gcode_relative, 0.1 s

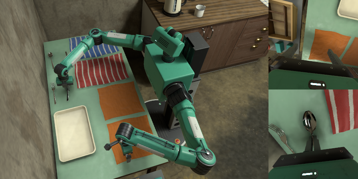R 710 -222 815, 1 0 -100, -98 18 -1, 6. L 460 425 1005, 0 0 -100, 0 -100 0, 110. Base. Camera 577 858 2139, -20 -56 -80, -95 31 2

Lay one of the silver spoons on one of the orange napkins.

T1 G91 G1 X-3.3 Y1.8 Z9.7 A0.0 B0.0 C0.0 S4.9
